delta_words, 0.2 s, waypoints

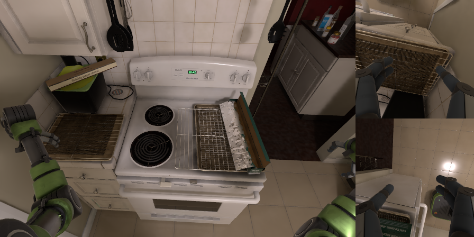R 666 672 368, 15 98 16, 17 13 -98, 88, tips 0 -53 146, 12 52 147, -12 52 147. L -596 677 457, 6 98 19, -99 8 -8, 89, tips 0 54 146, 12 -52 147, -12 -52 147. Camera 850, 0 74 67, 100 0 0

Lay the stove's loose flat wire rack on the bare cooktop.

R left 60 up 10 near 10 tipaway 9 ccw 15 tipright 10 close 26t500519500i500486500m500486500 L right 70 away 20 tipaway 8 ccw 16 tipright 12 close 11t500494500i500506500m500506500
